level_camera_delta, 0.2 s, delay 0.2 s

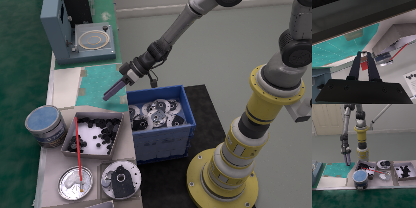R -162 674 579, -75 59 -31, 6 -41 -91, 18. Camera 1474, 1 78 63, 100 -2 0

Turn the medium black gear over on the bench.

R500492500430557468495
